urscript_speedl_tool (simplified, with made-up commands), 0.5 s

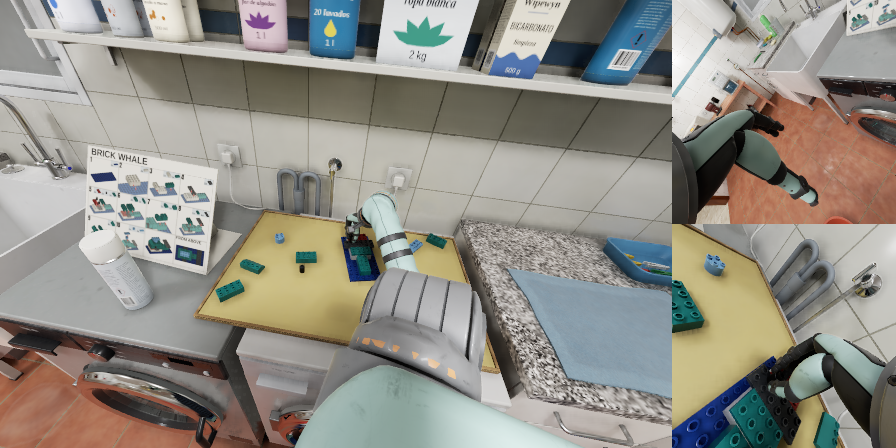R 89 521 605, 0 100 0, -38 0 93, 8, tips 13 27 104, 20 48 106, 5 47 105. L -524 337 -16, 0 100 0, 91 0 -41, 81, tips 13 10 103, 18 -89 104, 3 -90 105. Base. Head -66 36. Camera 1431, 4 61 79, 100 -7 0

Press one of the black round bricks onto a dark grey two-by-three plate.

right: speedl(in_tool([0.001, -0.001, 0.006, 0.00, 0.00, 0.00]), a=5)
right: rq_move(255)
right: set_thumb([-0.001, -0.012, 0.004])
right: set_index([0.002, 0.008, 0.003])
right: set_middle([-0.001, 0.006, 0.003])
left: speedl(in_tool([0.001, 0.000, 0.000, 0.00, 0.00, 0.00]), a=5)
left: rq_move(0)
left: set_thumb([0.000, 0.000, 0.000])
left: set_index([0.000, 0.000, 0.000])
left: set_middle([0.000, 0.000, 0.000])
set_base([0.000, 0.000, 0.000])
set_head([0.00, 0.00])
